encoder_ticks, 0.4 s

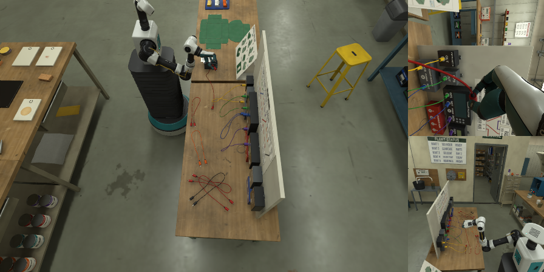R joints 57 5 117 -9 -107 -51, 544 -333 417, 42 -64 -65, 89 44 14, 2, tips 15 36 123, 16 60 125, 7 45 62, -10 42 56, -22 42 51. Torso joints 324. Base. Camera 582 -1487 1562, -7 46 -88, 100 5 -5
2691,2109,3381,1941,829,1464,2,15,36,123,16,60,125,7,45,62,-10,42,56,-22,42,51,324,0,0,2048

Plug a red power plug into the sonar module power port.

2841,2272,3376,2327,789,1403,0,19,68,107,22,27,108,7,45,62,-11,43,56,-22,42,51,324,0,0,2048
